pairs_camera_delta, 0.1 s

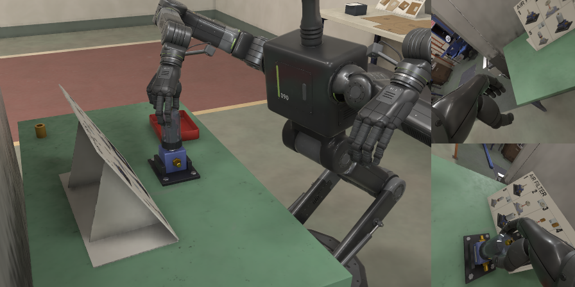R -123 -71 1214, -1 89 46, -28 44 -85, 50, tips 16 15 124, 24 79 126, 6 79 126, -10 42 56, -22 42 51. L 298 17 870, 0 89 46, 82 -26 51, 52, tips 15 -13 124, 21 -80 125, 4 -80 125, -12 -81 122, -28 -83 109. Base. Camera 652, 0 -89 -45

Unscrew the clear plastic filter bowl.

R: position x=+0 y=+0 z=+1 rotation rx=-0.1 ry=-12.7 rz=-7.0 grip=+1 thumb thumb_x=+0 thumb_y=-2 thumb_z=+0 index index_x=+0 index_y=-1 index_z=-1 middle middle_x=+0 middle_y=+0 middle_z=-1 ring ring_x=+0 ring_y=-1 ring_z=+1 little little_x=+0 little_y=+0 little_z=+0 | L: position x=+0 y=+0 z=+0 rotation rx=-0.1 ry=+0.0 rz=-0.1 grip=+1 thumb thumb_x=+1 thumb_y=+0 thumb_z=+0 index index_x=+0 index_y=+0 index_z=+0 middle middle_x=+0 middle_y=+0 middle_z=+0 ring ring_x=+0 ring_y=+1 ring_z=+0 | base forward=+0 left=+0 turn_left=+0.0
